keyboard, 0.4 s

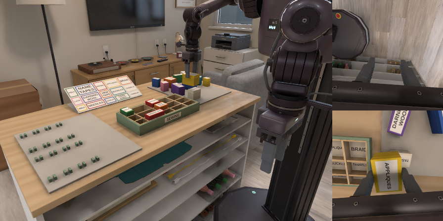R 129 314 1153, 0 100 0, 63 0 78, 54. L 229 299 401, 0 100 0, -73 0 -69, 51. Base. Camera 467, 0 41 91, 100 0 0

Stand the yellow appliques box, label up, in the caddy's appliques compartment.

R> a70 s52 q40 x3
